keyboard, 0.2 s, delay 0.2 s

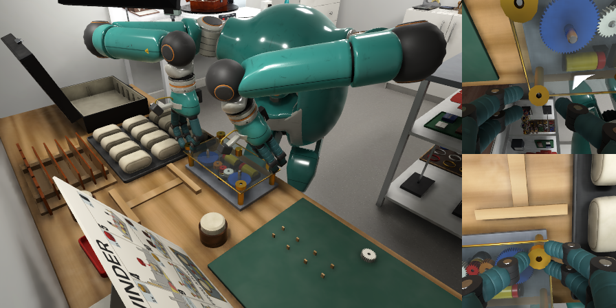R -109 408 642, 1 100 0, -64 0 77, 13, tips 0 -18 145, 12 13 146, -12 12 146. L 82 397 556, 39 89 24, -53 0 85, 33, tips 0 26 146, 12 -25 147, -12 -25 147. Base. Camera 1291, 0 57 82, 100 1 0

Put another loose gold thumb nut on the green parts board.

R> x13 L> f1 x5 thumb 0 2 1 index 0 -1 1 middle 0 -1 1
